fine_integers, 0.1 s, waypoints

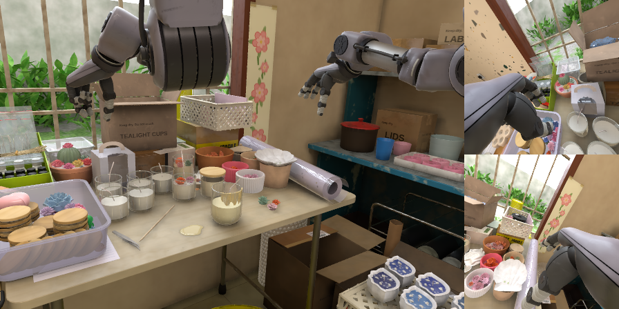R 485 -278 280, 32 19 -93, 94 -14 30, 96, tips 15 -12 123, 26 105 124, 5 106 125, -16 106 122, -40 102 103. L 521 297 254, 18 -4 -98, -67 -74 -9, 40, tips 15 -19 124, 23 -74 125, 5 -74 125, -11 -40 66, -27 -37 59. Base. Camera -323 289 388, 89 -36 -27, -36 -93 4
48463,-27842,27977,22458,20066,5702,9600,1502,-1206,12306,2592,10543,12443,500,10634,12532,-1610,10619,12174,-3972,10202,10318,52059,29718,25369,-28897,11250,-2781,3997,1523,-1922,12415,2291,-7393,12542,500,-7445,12485,-1126,-3966,6616,-2699,-3733,5905,0,0,0

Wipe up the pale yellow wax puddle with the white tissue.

48442,-27749,27937,22456,20051,5680,9600,1499,-1201,12307,2592,10539,12445,500,10631,12533,-1610,10615,12175,-3972,10200,10320,52048,29861,25403,-28891,11337,-2831,3999,1531,-1915,12413,2313,-7432,12543,500,-7451,12481,-1116,-3972,6611,-2667,-3741,5988,394,-1190,-152
